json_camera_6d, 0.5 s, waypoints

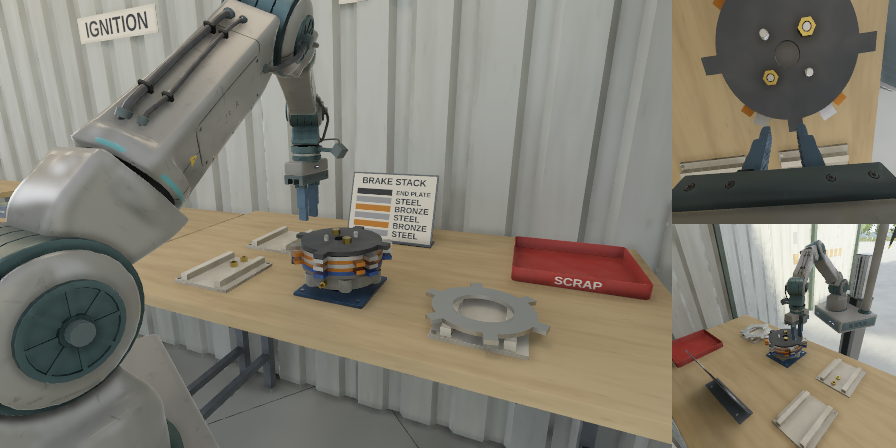R -62 -25 880, 1 96 27, -47 24 -85, 30. Base. Camera 370, -2 -96 -27
{"arm": {"position": [-0.062, -0.025, 0.880], "rotation": [0.881, 0.115, -0.459, -0.472, 0.242, -0.847], "gripper": 0.030}, "base": [0.000, 0.000, 0.000]}

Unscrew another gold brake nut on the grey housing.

{"arm": {"position": [0.000, 0.007, 0.867], "rotation": [0.573, 0.213, -0.791, -0.819, 0.166, -0.549], "gripper": 0.030}, "base": [0.000, 0.000, 0.000]}
